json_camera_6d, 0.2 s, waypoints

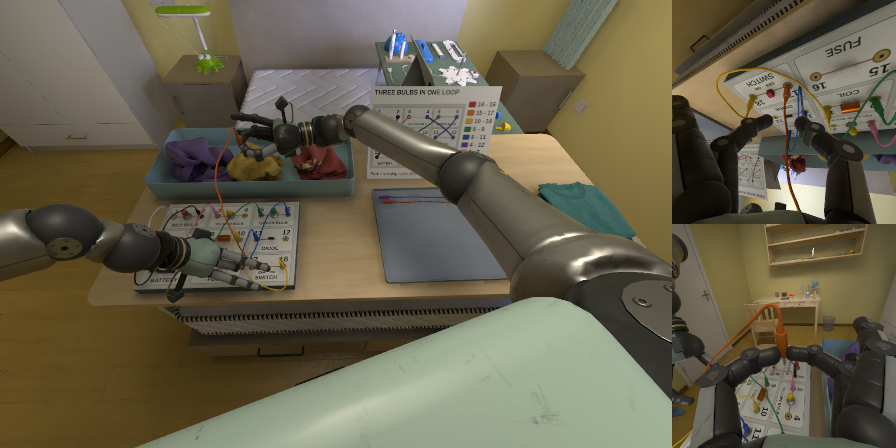R -232 -192 628, -97 20 -15, -25 -78 57, 5, tips 0 -13 129, 23 82 143, 0 10 131, -23 82 143. L -247 84 621, 30 20 93, -86 -37 36, 24, tips 0 22 145, 23 -101 131, 0 -20 146, -23 -101 131. Base. Head -19 54. Camera 684, 0 -58 -81
{"right": {"position": [-0.232, -0.192, 0.628], "rotation": [0.005, -0.589, -0.808, -0.250, -0.784, 0.569], "gripper": 0.005, "thumb": [0.000, -0.013, 0.129], "index": [0.023, 0.082, 0.143], "middle": [0.000, 0.010, 0.131], "ring": [-0.023, 0.082, 0.143]}, "left": {"position": [-0.247, 0.084, 0.621], "rotation": [-0.415, 0.908, -0.059, -0.858, -0.369, 0.359], "gripper": 0.024, "thumb": [0.000, 0.022, 0.145], "index": [0.023, -0.101, 0.131], "middle": [0.000, -0.020, 0.146], "ring": [-0.023, -0.101, 0.131]}, "base": [0.000, 0.000, 0.000], "head": [-0.323, 0.944]}

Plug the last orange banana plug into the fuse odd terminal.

{"right": {"position": [-0.232, -0.192, 0.629], "rotation": [0.006, -0.589, -0.808, -0.248, -0.783, 0.570], "gripper": 0.000, "thumb": [0.000, -0.009, 0.127], "index": [0.023, 0.083, 0.142], "middle": [0.000, 0.004, 0.128], "ring": [-0.023, 0.082, 0.143]}, "left": {"position": [-0.262, 0.067, 0.579], "rotation": [-0.444, 0.894, -0.050, -0.838, -0.395, 0.378], "gripper": 0.024, "thumb": [0.000, 0.022, 0.145], "index": [0.023, -0.103, 0.129], "middle": [0.000, -0.020, 0.146], "ring": [-0.023, -0.102, 0.129]}, "base": [0.000, 0.000, 0.000], "head": [-0.321, 0.944]}
